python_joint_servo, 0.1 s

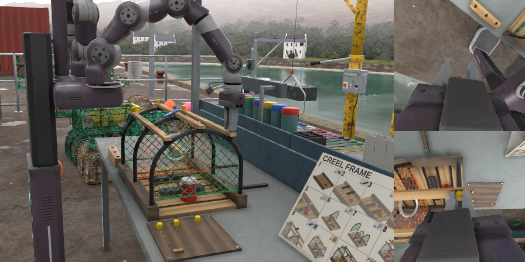R joints 26 37 25 80 0 38 -30, 458 -382 309, 0 0 -100, 8 -100 0, 17. L joints 95 -12 31 112 0 48 -80, 34 472 468, 0 0 -100, 25 -97 0, 40. Torso joints 889. Base. Camera -241 -1592 591, 41 88 -21, 91 -42 2
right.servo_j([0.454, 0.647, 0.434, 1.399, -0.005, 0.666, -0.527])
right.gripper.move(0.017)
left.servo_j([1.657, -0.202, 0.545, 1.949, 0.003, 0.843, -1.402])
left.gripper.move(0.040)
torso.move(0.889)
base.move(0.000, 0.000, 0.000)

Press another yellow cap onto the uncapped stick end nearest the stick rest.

right.servo_j([0.454, 0.656, 0.436, 1.396, -0.006, 0.667, -0.528])
right.gripper.move(0.000)
left.servo_j([1.654, -0.206, 0.542, 1.951, 0.002, 0.848, -1.399])
torso.move(0.888)
